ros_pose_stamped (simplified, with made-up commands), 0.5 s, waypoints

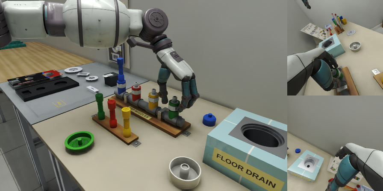R 693 1 356, 0 0 -100, 100 0 0, 119, tips 21 -14 152, 30 130 154, 6 130 155. L 729 374 97, -2 2 -100, -21 98 3, 43, tips 21 -26 153, 34 -89 155, 9 -89 155. Base. Camera 311 22 379, 57 69 -43, 77 -64 0
right_pose: {position: {x: 0.6930, y: 0.0008, z: 0.3558}, orientation: {x: -0.707, y: -0.707, z: 0.000, w: 0.000}}
right_gripper: {position: 0.1190}
right_thumb: {thumb_x: 0.0213, thumb_y: -0.0136, thumb_z: 0.1519}
right_index: {index_x: 0.0300, index_y: 0.1296, index_z: 0.1536}
right_middle: {middle_x: 0.0057, middle_y: 0.1302, middle_z: 0.1545}
left_pose: {position: {x: 0.7290, y: 0.3739, z: 0.0967}, orientation: {x: 0.108, y: -0.994, z: -0.012, w: 0.009}}
left_gripper: {position: 0.0431}
left_thumb: {thumb_x: 0.0210, thumb_y: -0.0259, thumb_z: 0.1533}
left_index: {index_x: 0.0339, index_y: -0.0893, index_z: 0.1549}
left_middle: {middle_x: 0.0090, middle_y: -0.0895, middle_z: 0.1549}
base: {forward: 0.0000, left: 0.0000, turn_left: 0.000}

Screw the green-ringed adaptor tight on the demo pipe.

right_pose: {position: {x: 0.6939, y: 0.0004, z: 0.3554}, orientation: {x: -0.708, y: -0.707, z: 0.000, w: 0.000}}
left_pose: {position: {x: 0.7297, y: 0.3718, z: 0.0975}, orientation: {x: 0.478, y: -0.878, z: -0.005, w: 0.004}}
left_gripper: {position: 0.0424}
left_thumb: {thumb_x: 0.0210, thumb_y: -0.0267, thumb_z: 0.1532}
left_index: {index_x: 0.0339, index_y: -0.0898, index_z: 0.1549}
left_middle: {middle_x: 0.0090, middle_y: -0.0895, middle_z: 0.1548}
base: {forward: 0.0001, left: -0.0002, turn_left: 0.000}
